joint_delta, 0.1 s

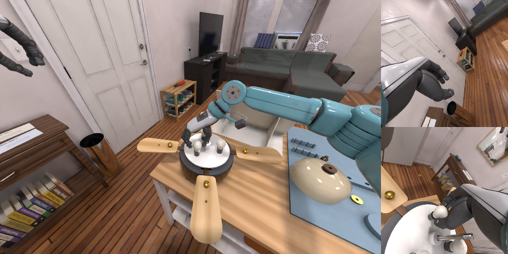R joints 99 28 -87 87 111 -62 -38, 506 -24 193, 0 1 -100, -5 100 1, 37, tips 15 21 125, 21 73 126, 4 73 126. L joints 141 75 -89 109 80 -79 36, 507 389 466, 34 1 -94, -94 -5 -34, 26, tips 15 -26 124, 21 -68 125, 5 -68 125. Torso joints 258. Base. Head 0 39. Camera 174 0 544, 78 0 -63, 0 -100 0

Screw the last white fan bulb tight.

R499499501498502498496499t500500500i500500500m500500500 L500500500500500500500499t500500500i500499500m500501500 B500500500 E500500
